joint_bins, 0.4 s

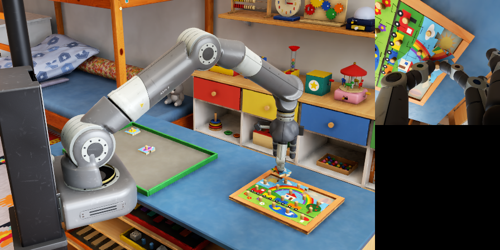R joints -4 53 5 70 -22 67 -59, 736 90 88, -1 0 -100, 65 76 -1, 6, tips 0 -16 175, 30 96 176, 0 13 178, -30 95 177. Torso joints 740. Base. Camera -130 -1078 845, 37 84 -39, 91 -40 -2

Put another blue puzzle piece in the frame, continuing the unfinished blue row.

154 152 136 85 113 151 49 0 128 128 128 128 128 128 128 128 128 128 128 128 128 128 128 128
